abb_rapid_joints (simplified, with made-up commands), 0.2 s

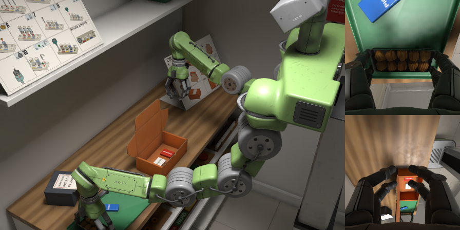R joints 12 21 72 18 73 -153 -124, 587 -273 1073, -4 13 -99, -100 1 4, 24, tips 19 -20 147, 18 20 147, -18 20 147, -18 -20 147. L joints 22 18 36 45 42 -122 14, 562 392 886, 0 1 -100, -99 10 0, 121, tips 19 68 147, 18 -69 147, -18 -69 147, -18 68 147. Torso joints 772. Base. Camera -94 1002 1961, 40 -72 -57, -87 -48 0
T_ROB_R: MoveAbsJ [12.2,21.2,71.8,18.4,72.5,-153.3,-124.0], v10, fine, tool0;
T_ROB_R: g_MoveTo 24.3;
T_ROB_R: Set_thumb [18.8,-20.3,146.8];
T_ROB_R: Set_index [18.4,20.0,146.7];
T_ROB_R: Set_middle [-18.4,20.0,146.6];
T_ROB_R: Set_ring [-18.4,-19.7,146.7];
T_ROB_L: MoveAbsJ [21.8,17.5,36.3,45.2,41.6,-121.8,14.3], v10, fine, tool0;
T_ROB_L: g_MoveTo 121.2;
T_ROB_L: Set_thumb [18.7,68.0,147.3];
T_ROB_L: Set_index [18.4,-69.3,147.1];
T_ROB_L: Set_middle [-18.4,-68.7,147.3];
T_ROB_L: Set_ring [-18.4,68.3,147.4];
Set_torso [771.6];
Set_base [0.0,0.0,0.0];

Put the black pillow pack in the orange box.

T_ROB_R: MoveAbsJ [12.2,21.1,72.0,18.5,72.6,-153.3,-124.0], v10, fine, tool0;
T_ROB_R: g_MoveTo 24.1;
T_ROB_R: Set_thumb [18.7,-20.3,147.1];
T_ROB_R: Set_index [18.4,20.4,147.0];
T_ROB_R: Set_middle [-18.4,19.7,146.9];
T_ROB_R: Set_ring [-18.4,-20.0,146.8];
T_ROB_L: MoveAbsJ [20.3,14.3,41.0,47.2,45.6,-127.5,12.2], v150, fine, tool0;
T_ROB_L: g_MoveTo 106.3;
T_ROB_L: Set_thumb [18.7,58.9,149.4];
T_ROB_L: Set_index [18.4,-55.4,150.6];
T_ROB_L: Set_middle [-18.4,-54.9,150.4];
T_ROB_L: Set_ring [-18.4,54.4,150.5];
Set_base [-0.1,-0.1,0.0];
